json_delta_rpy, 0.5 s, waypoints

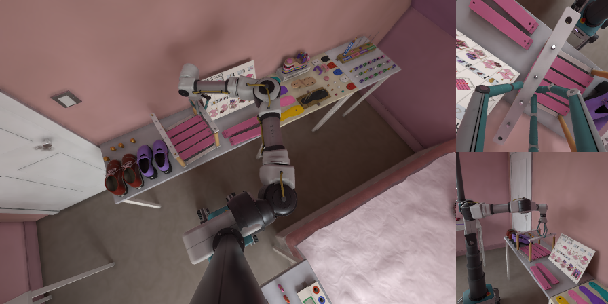R 666 -158 246, 0 -4 -100, -10 99 -4, 23, tips 0 -28 199, 9 9 196, -8 10 196. Base. Camera 35 -32 1171, 32 -16 -93, -44 -90 0

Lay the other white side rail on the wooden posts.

{"arm": {"position": {"x": 0.2, "y": 0.4, "z": -5.2}, "rotation": {"roll": -0.1, "pitch": -0.4, "yaw": 0.0}, "grip": 0.04, "thumb": {"thumb_x": 0.0, "thumb_y": 20.0, "thumb_z": -5.4}, "index": {"index_x": -1.0, "index_y": -12.3, "index_z": -2.1}, "middle": {"middle_x": 2.0, "middle_y": -15.0, "middle_z": -3.0}}, "base": {"forward": 0.0, "left": -0.1, "turn_left": 0.0}}
